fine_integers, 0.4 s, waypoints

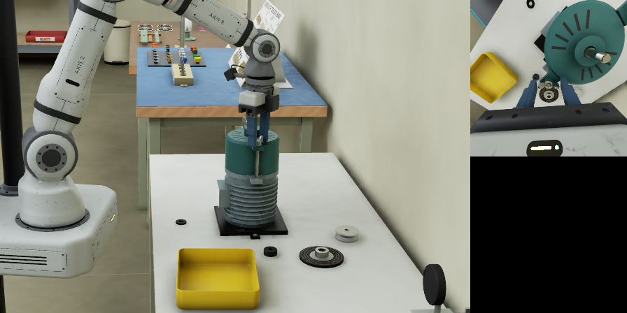R 513 169 971, 0 0 -100, 48 88 0, 43. Base. Camera 558 -1609 1531, -5 95 -32, 100 6 3
51302,16852,97145,-7850,-30417,33,4285,0,0,0

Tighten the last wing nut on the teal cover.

51346,16856,97117,1824,-31358,47,685,-13,9,-9
